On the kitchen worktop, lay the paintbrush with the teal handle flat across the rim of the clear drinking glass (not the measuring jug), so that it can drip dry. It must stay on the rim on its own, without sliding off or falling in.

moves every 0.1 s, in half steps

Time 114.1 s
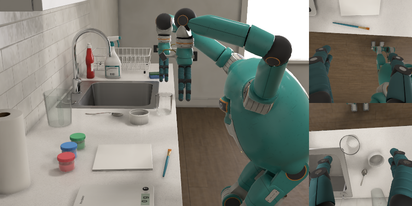C517 R509597668500600500496500400126t500425646i512574647m488574647e535553735 L524585560500600500503500600126t500575645i512426647m488426647e593548543

hold
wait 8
L498502499500498500500t500499500i500501500m500501500
L497508492500492500500t500491500i500509500m500509500
L493512486501486503500t500488500i500512500m500512500
L496508489501488503500t500489500i500511500m500511500
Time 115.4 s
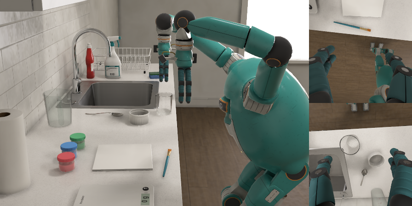C517 R509597668500600500496500400126t500425646i512574647m488574647e535553735 L523586558499600501496499600111t500565646i512437647m488437647e593549542

Lt500492500i500511500m500511500
L500500500t500494500i500511500m500511500
Lt500494500i500511500m500511500
Lt500494500i500511500m500511500
Lt500493500i500511496m500511496
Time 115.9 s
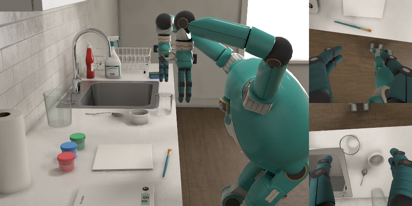C517 R509597668500600500496500400126t500425646i512574647m488574647e535553735 L523587558499600501495499600084t500555646i512453647m488453647e594549542

L498504495500496500500t500492499i500511491m500511491
L493514486502484501500t500492500i500513485m500513485
L487526475503470503500t500491496i500511488m500511488
L482538461503458503500t500491493i500510493m500510493e501520483
L479550453502448505500t500491489i500510497m500510497e499526478
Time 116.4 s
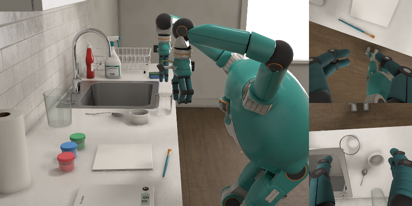C517 R509597668500600500496500400126t500425646i512574647m488574647e535553735 L520593551497600502470497595051t500540641i512472631m488472631e594552540

L475564447504438506500t500488487i500512499m500512499e501530474
L475574447505432504500t500490491i500505500m500505500e499532473
L475582447505430504500t500492495i500505500m500505500e494536473
L476586450505430504500t500494499i500503500m500503500e494538475
L479586458504432502500t500495500e492536479
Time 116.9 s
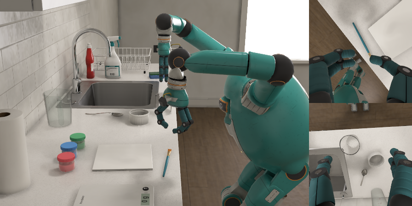C517 R509597668500600500496500400126t500425646i512574647m488574647e535553735 L513615537491600503418491557027t500526629i512482631m488482631e593561533

L482584466504438502500t500492500e490532483
L484576471504446502500e491528485
L487566479502454501500t500495500e490524487
L490550487502466501500t500500499i500502499m500502499e493520490
L494536493502478501500t500498498i500504498m500504498e496514494
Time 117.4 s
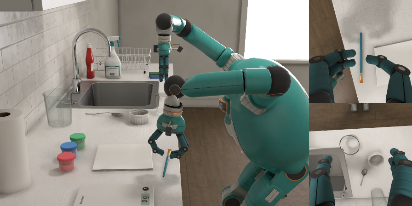C517 R509597668500600500496500400126t500425646i512574647m488574647e535553735 L509633531490599502402490518019t500520629i512483630m488483630e590569528

L497518497500488500500t500499500i500501500m500501500
L501506498i500499501m500499501
hold
hold
L498510510
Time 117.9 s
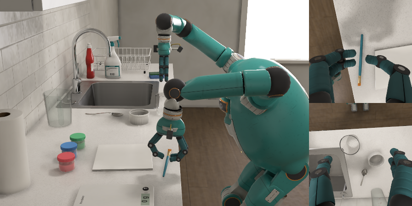C517 R509597668500600500496500400126t500425646i512574647m488574647e535553735 L509635531490599501402490514018t500519629i512483631m488483631e589570528

L496522518
L497532516
L499538513500498500500
L500536509
L500528504
